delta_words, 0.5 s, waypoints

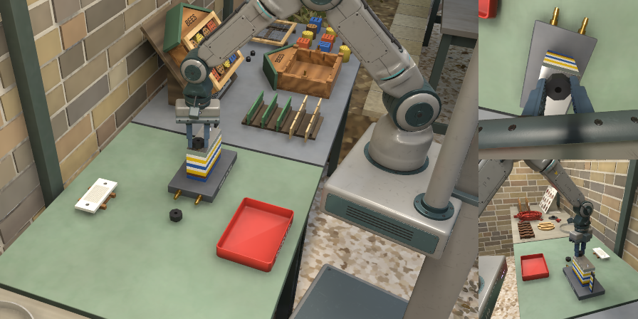R -73 796 1142, 1 100 0, -100 1 -6, 31. Base. Camera 944, 3 60 80, 100 -5 0

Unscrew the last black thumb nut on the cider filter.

R right 1 up 2 near 1 tipnear 1 ccw 68 close 30 B500500500
